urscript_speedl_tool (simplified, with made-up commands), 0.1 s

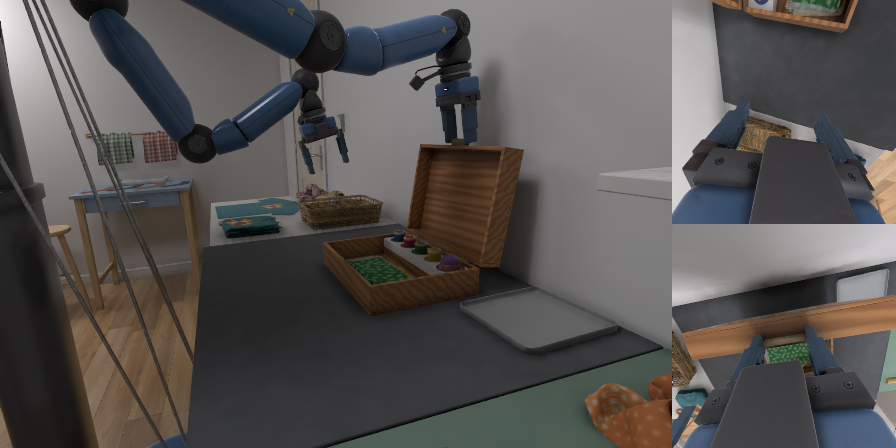R 280 23 869, 14 99 4, 31 0 -95, 60. L -25 87 1075, 23 97 7, -93 24 -29, 94. Base. Camera 332, -1 24 97, 100 4 0

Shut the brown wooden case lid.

right: speedl(in_tool([-0.067, 0.001, -0.024, -0.01, 0.17, 0.00]), a=5)
right: rq_move(106)
left: speedl(in_tool([0.000, 0.000, 0.000, 0.00, 0.00, 0.00]), a=5)
left: rq_move(0)
set_base([0.000, 0.000, 0.00])
